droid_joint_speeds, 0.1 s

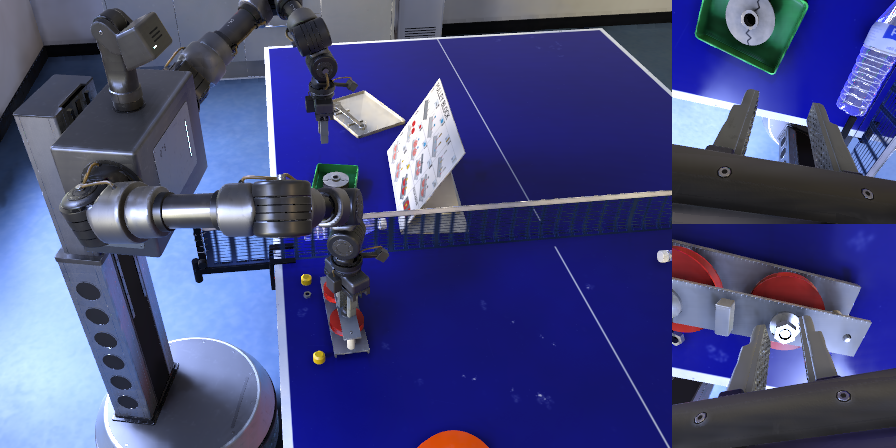R joints 104 10 -127 96 -54 11 -48, 527 -119 81, 0 0 -100, 68 -74 0, 27. L joints 133 57 -127 130 -76 17 -7, 399 380 232, 0 0 -100, 26 -96 0, 44. Torso joints 693. Camera 657 -1144 1160, -11 77 -63, 99 14 -1

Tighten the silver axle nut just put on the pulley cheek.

[-0.03, 0.03, 0.08, -0.01, -0.09, -0.02, -2.13, 0.75, 0.01, -0.01, 0.01, 0.00, -0.01, 0.02, 0.00, 0.60, -0.006]
